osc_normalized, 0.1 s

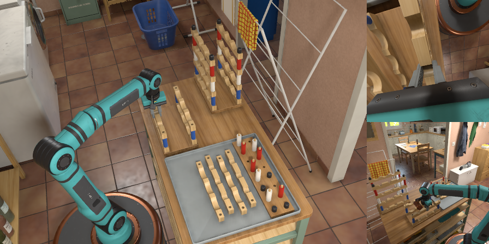R 309 365 975, 0 1 -100, -95 -32 0, 24. Base. Camera 610 -987 2300, -9 70 -71, 100 4 -8

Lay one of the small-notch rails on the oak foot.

[0.000, 0.000, 0.013, 0.000, 0.000, 0.000, 0.30, 0.000, 0.000, 0.000]
